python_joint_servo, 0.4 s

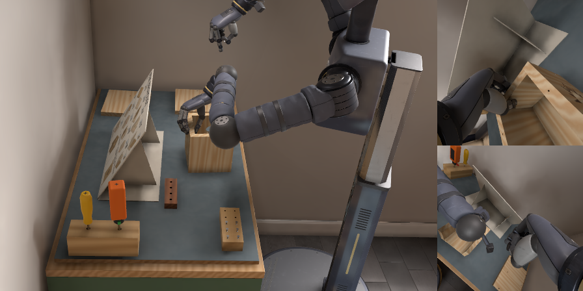R joints 146 24 -125 111 112 -41 42, 480 -12 397, 0 0 -100, 82 57 0, 0, tips 21 44 80, 17 48 124, 6 44 74, -10 40 66, -22 38 60. L joints 67 28 -79 108 31 -114 77, 520 147 151, -9 33 -94, -96 -29 -1, 13, tips 14 -33 124, 21 -62 125, 4 -60 126, -12 -59 121, -28 -57 109. Torso joints 791. Base. Camera 63 1581 1093, 20 -81 -55, -95 -29 8
right.servo_j([2.546, 0.420, -2.184, 1.930, 1.951, -0.712, 0.730])
right.gripper.move(0.000)
right.move_thumb(0.021, 0.044, 0.080)
right.move_index(0.017, 0.048, 0.124)
right.move_middle(0.006, 0.044, 0.074)
right.move_ring(-0.010, 0.040, 0.066)
right.move_little(-0.022, 0.038, 0.060)
left.servo_j([1.164, 0.486, -1.372, 1.892, 0.537, -1.985, 1.343])
left.gripper.move(0.013)
left.move_thumb(0.014, -0.033, 0.124)
left.move_index(0.021, -0.062, 0.125)
left.move_middle(0.004, -0.060, 0.126)
left.move_ring(-0.012, -0.059, 0.121)
left.move_little(-0.028, -0.057, 0.109)
torso.move(0.791)
base.move(0.000, 0.000, 0.000)

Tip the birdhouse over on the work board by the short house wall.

right.servo_j([2.544, 0.421, -2.184, 1.928, 1.952, -0.713, 0.727])
right.move_index(0.017, 0.047, 0.125)
right.move_little(-0.023, 0.038, 0.061)
left.servo_j([1.171, 0.516, -1.391, 1.925, 0.526, -1.880, 1.242])
left.gripper.move(0.000)
left.move_thumb(0.018, -0.065, 0.110)
left.move_index(0.020, -0.042, 0.117)
left.move_middle(0.004, -0.049, 0.121)
left.move_ring(-0.012, -0.055, 0.120)
